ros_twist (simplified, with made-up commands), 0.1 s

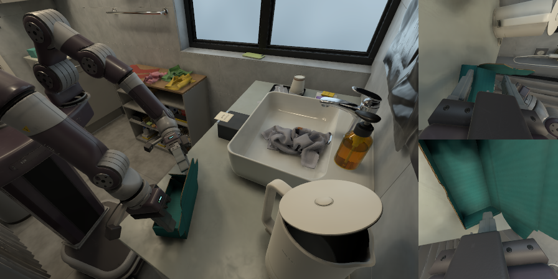R 603 -100 61, 40 3 -92, 91 11 40, 0. L 584 70 82, 65 -67 -37, 7 -43 90, 65. Base. Camera 816 -294 559, -28 71 -64, 95 31 -7

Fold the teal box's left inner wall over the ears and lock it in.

right_twist: {linear: {x: 0.000, y: 0.000, z: 0.000}, angular: {x: 0.00, y: 0.00, z: 0.00}}
right_gripper: {position: 0.000}
left_twist: {linear: {x: -0.005, y: 0.000, z: 0.002}, angular: {x: -0.06, y: -0.06, z: 0.01}}
left_gripper: {position: 0.065}
cmd_vel: {linear: {x: 0.000, y: 0.000}, angular: {z: 0.00}}
